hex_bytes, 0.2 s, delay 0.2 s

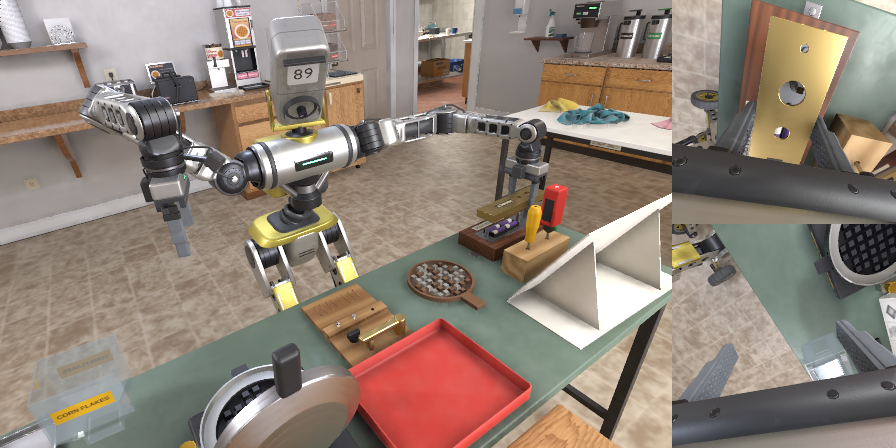R -302 336 631, 0 100 0, 27 0 -96, 110. L 535 551 1121, 0 100 0, 55 0 -84, 58. Base. Camera 671, -4 47 88, 100 8 0

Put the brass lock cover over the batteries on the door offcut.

8008008008008008000007F78677F37EC7EA82D90D800800800
